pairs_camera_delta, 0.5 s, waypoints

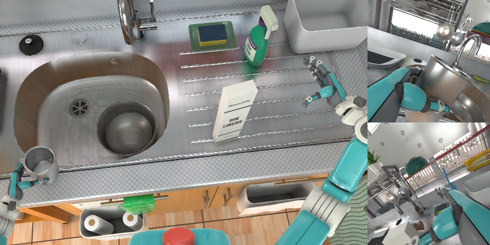R 243 -87 694, -98 -14 14, 18 -91 38, 63, tips 10 -25 70, 14 87 70, 2 88 71, -8 88 69, -21 83 54. L -372 121 866, 78 -42 46, 55 81 -20, 63, tips 11 1 83, 13 -73 80, 3 -72 81, -9 -71 80, -19 -70 66. Camera 1676, 0 -38 -92

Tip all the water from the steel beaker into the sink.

R: position x=+1 y=+0 z=+0 rotation rx=+0.1 ry=+0.0 rz=+0.1 grip=-1 thumb thumb_x=+0 thumb_y=-1 thumb_z=+1 index index_x=+0 index_y=+0 index_z=+0 middle middle_x=+0 middle_y=-1 middle_z=+0 ring ring_x=+0 ring_y=+0 ring_z=+0 little little_x=+0 little_y=+0 little_z=+0 | L: position x=+12 y=+38 z=+5 rotation rx=+0.8 ry=+15.3 rz=+2.1 grip=-15 thumb thumb_x=-2 thumb_y=-40 thumb_z=-7 index index_x=+0 index_y=+13 index_z=+3 middle middle_x=+1 middle_y=+13 middle_z=+1 ring ring_x=+1 ring_y=+15 ring_z=+2
